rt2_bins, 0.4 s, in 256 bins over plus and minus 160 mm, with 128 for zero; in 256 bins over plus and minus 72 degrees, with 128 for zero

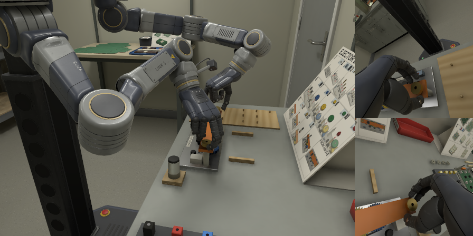R 467 -117 85, 0 0 -100, 73 -68 0, 34, tips 14 23 124, 24 72 126, 6 72 125, -10 42 58, -22 40 53. L 469 117 85, 0 -1 -100, 95 31 -1, 34, tips 14 -23 124, 24 -72 126, 5 -72 125, -9 -41 60, -22 -41 54. Base. Camera 544 -718 426, -22 88 -42, 97 24 -2

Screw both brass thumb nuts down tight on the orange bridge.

0 128 127 128 128 128 128 160 128 128 128 128 127 128 128 128 128 128 127 133 128 128 131 128 128 128 128 128 128 164 129 129 128 128 128 128 128 128 128 128 128 131 128 128 131 128 128 128
